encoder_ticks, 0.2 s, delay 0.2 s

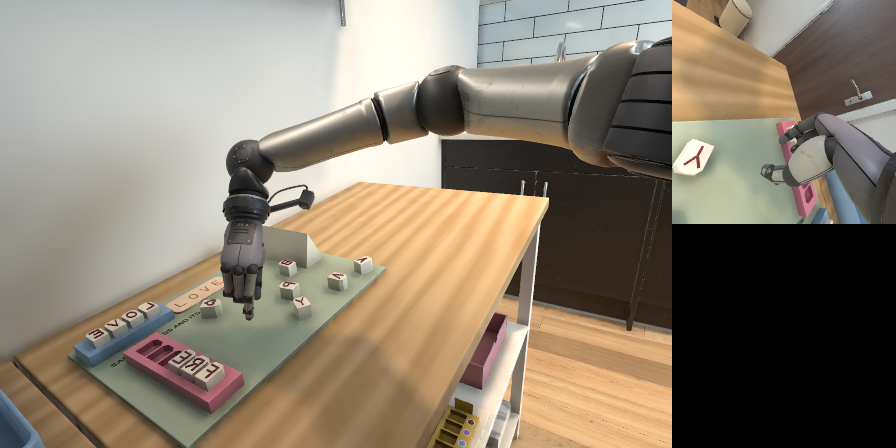R joints 106 81 61 76 -46 -73 -98, 443 -404 69, 10 -2 -99, 20 98 0, 22, tips 12 15 105, 13 63 105, 5 37 61, -8 34 55. Torso joints 790. Base. Camera 381 78 354, -13 -92 -36, -98 18 -10
3251,2974,2740,2907,1524,1222,932,22,12,15,105,13,63,105,5,37,61,-8,34,55,790,0,0,2048

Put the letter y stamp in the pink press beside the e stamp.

3243,2959,2713,2805,1495,971,667,22,13,16,105,13,63,105,5,37,62,-8,34,54,790,0,0,2048
